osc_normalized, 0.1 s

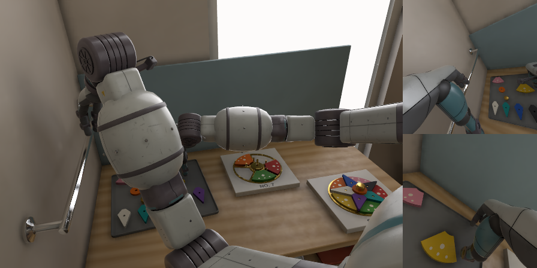R 814 -248 44, 1 -2 -100, 84 -55 1, 41, tips 21 16 153, 22 101 154, 9 54 93. L 723 70 361, 0 0 -100, -100 0 0, 119, tips 21 14 152, 30 -130 154, 6 -130 154. Base. Camera 104 377 723, 60 -63 -50, -74 -67 -5

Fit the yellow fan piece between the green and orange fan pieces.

[-0.005, 0.039, 0.001, 0.000, 0.000, 0.000, 0.31, 0.000, 0.000, 0.000, 0.000, 0.000, 0.000, 0.000, 0.000, 0.000, 0.000, 0.000, 0.000, 0.000, 0.000, 0.000, -1.00, 0.000, 0.000, 0.000, 0.000, 0.000, 0.000, 0.000, 0.000, 0.000, 0.000, 0.000, 0.000]
